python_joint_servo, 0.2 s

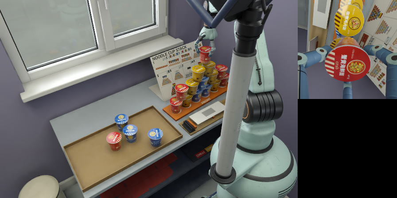R joints 26 33 80 2 64 -15, 516 -254 336, 0 0 -100, 98 -22 0, 68, tips 0 -42 146, 37 21 146, -37 22 146. Torso joints 322. Base. Camera -333 659 1014, 65 -39 -65, -55 -84 -4
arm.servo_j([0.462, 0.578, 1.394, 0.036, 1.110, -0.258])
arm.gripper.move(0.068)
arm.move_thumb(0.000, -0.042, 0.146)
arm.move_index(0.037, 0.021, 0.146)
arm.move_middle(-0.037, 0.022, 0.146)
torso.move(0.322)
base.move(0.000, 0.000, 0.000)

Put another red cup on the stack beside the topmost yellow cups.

arm.servo_j([0.544, 0.641, 1.292, 0.034, 1.143, -0.290])
arm.gripper.move(0.054)
arm.move_thumb(0.000, -0.032, 0.145)
arm.move_index(0.024, 0.014, 0.144)
arm.move_middle(-0.024, 0.015, 0.144)
